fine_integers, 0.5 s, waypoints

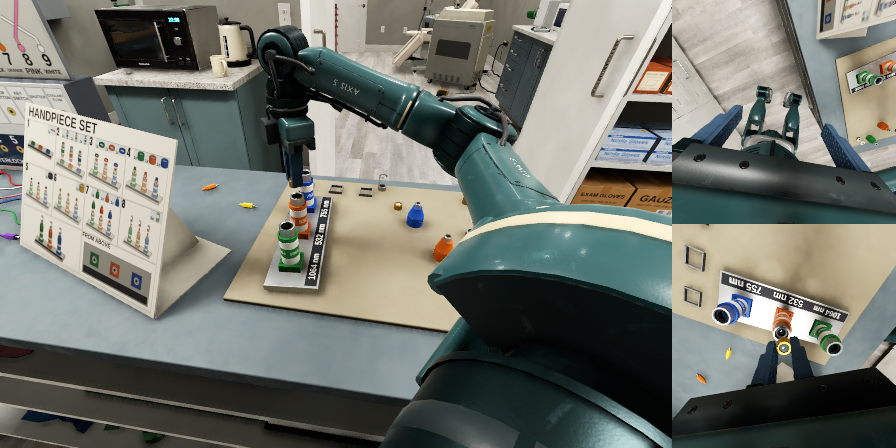R 495 -384 165, 1 1 -100, -93 36 0, 19. L 352 7 401, 0 0 -100, 0 -100 0, 110. Base. Head -47 38. Camera 88 -63 454, 54 -58 -62, -73 -68 0
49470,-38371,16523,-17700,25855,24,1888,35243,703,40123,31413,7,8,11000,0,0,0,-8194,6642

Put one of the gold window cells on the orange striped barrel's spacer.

49639,-38813,14495,-17704,25854,24,1298,35246,713,40120,31411,9,4,11000,9,-1,2,-8191,6640
